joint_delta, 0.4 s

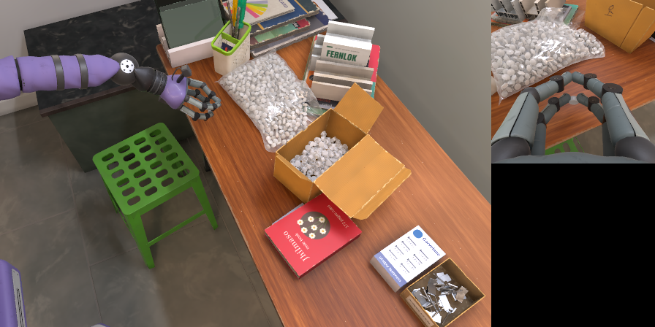R joints 23 74 -62 72 16 27 150, 366 -673 88, -28 -76 -59, -94 35 0, 0, tips 18 -8 146, 18 5 147, -18 12 146, -18 -12 147. Torso joints 448. Camera -348 -472 917, 51 -21 -83, -40 -92 -1

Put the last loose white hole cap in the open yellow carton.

R566463528497520473473500t500503499i500495498m500494498r500506498
